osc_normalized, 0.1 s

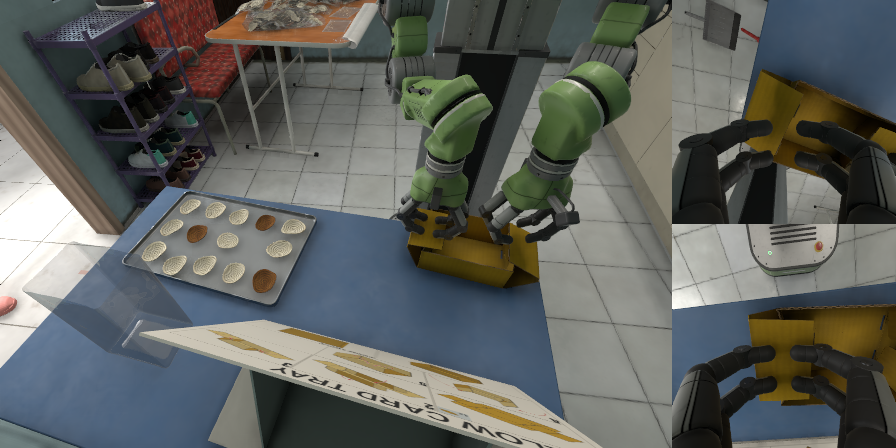R 434 -87 59, 1 0 -100, 8 100 0, 13, tips 18 -15 129, 18 14 128, -18 15 128, -18 -15 129. L 441 57 87, 0 0 -100, 30 -95 0, 22, tips 19 19 131, 18 -19 131, -18 -19 130, -18 19 130. Base. Camera 901 -126 555, -65 -21 -73, -26 96 -5

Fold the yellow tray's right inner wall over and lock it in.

[0.000, 0.000, 0.000, 0.000, 0.000, 0.000, 0.71, 0.000, 0.000, 0.000, 0.000, 0.000, 0.000, 0.000, 0.000, 0.000, 0.000, 0.000, 0.000, -0.004, -0.011, 0.004, 0.002, -0.001, 0.111, 0.65, 0.000, 0.000, 0.000, 0.000, 0.000, 0.000, 0.000, 0.000, 0.000, 0.000, 0.000, 0.000, 0.000, 0.000, 0.000]
